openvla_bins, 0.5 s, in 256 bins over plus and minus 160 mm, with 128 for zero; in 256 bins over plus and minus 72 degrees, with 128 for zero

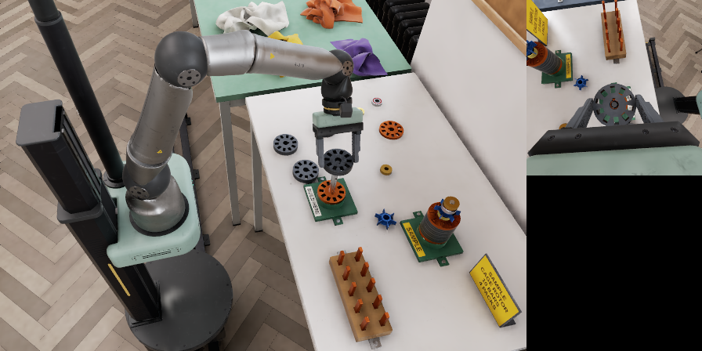R 185 -39 1041, 9 92 38, -98 14 -11, 76. Base. Camera 976, 0 -61 -79

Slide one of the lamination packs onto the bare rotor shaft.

128 148 154 128 128 128 152 128 128 128
